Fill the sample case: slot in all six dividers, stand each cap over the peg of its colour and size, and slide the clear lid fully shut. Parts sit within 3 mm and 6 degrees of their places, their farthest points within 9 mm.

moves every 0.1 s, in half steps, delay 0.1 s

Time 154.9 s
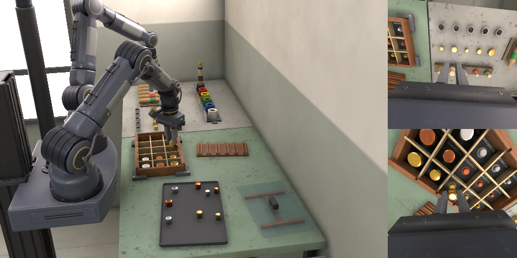C526 R468704627500600500421500562021e446599568 L445674703500600500488500599014e396574657

R499538496
R499532498
R497522499
hold
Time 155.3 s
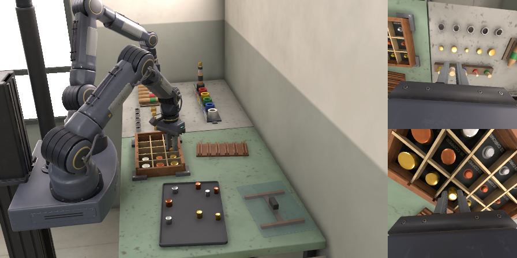C526 R468711627500600500422500562021e447602570 L445674703500600500488500599014e396574657

R499502498
hold
hold
R499498498
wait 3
R499498498500500500510
R499498498500500500505
hold
hold
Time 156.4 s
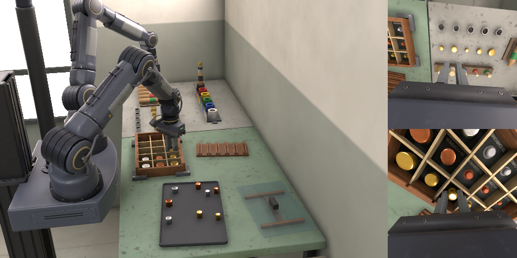C526 R468711627500600500422500562021e447603570 L445674703500600500488500599014e396574657

hold
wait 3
R497496499
R497486499
R499470498
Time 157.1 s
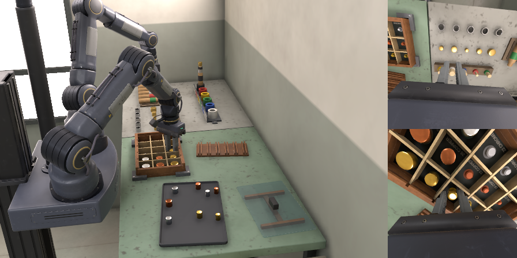C526 R468711627500600500422500562026e447602570 L445674703500600500488500599014e396574657

R499454498
R499446496
R499440492
R499444475
